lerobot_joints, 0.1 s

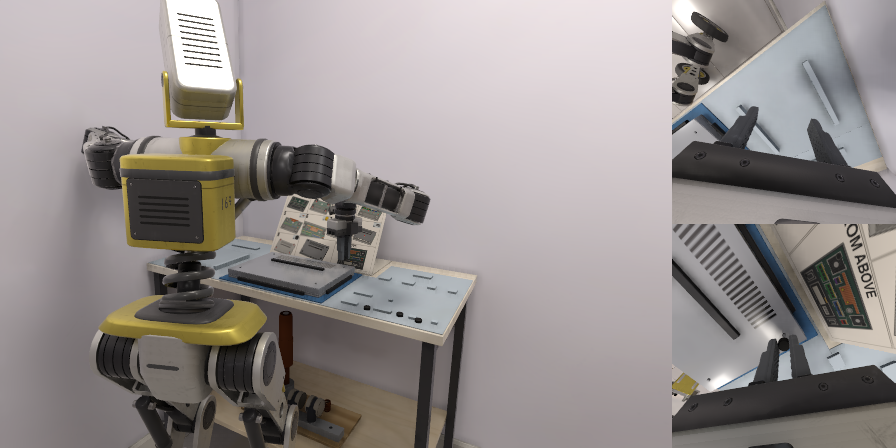R joints 63 48 -68 96 72 -92 -6, 462 -246 73, 0 0 -100, 77 -64 0, 16. L joints 101 45 -112 83 -80 77 -31, 509 271 132, -1 -1 -100, 91 40 -1, 70. Torso joints 366. Base. Camera -740 -379 427, 97 13 -20, 14 -99 3
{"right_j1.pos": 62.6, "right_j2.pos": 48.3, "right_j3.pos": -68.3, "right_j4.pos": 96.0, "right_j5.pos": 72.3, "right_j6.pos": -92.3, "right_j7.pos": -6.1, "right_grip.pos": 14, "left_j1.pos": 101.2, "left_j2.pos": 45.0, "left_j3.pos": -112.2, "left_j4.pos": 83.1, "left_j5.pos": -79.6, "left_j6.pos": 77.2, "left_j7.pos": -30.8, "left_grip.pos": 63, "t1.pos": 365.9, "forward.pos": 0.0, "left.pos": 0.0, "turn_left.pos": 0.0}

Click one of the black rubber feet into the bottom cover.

{"right_j1.pos": 62.4, "right_j2.pos": 48.3, "right_j3.pos": -68.4, "right_j4.pos": 95.9, "right_j5.pos": 72.1, "right_j6.pos": -92.0, "right_j7.pos": -6.2, "right_grip.pos": 8, "left_j1.pos": 101.2, "left_j2.pos": 45.0, "left_j3.pos": -112.2, "left_j4.pos": 83.1, "left_j5.pos": -79.6, "left_j6.pos": 77.2, "left_j7.pos": -30.8, "left_grip.pos": 63, "t1.pos": 365.9, "forward.pos": 0.0, "left.pos": 0.0, "turn_left.pos": 0.0}
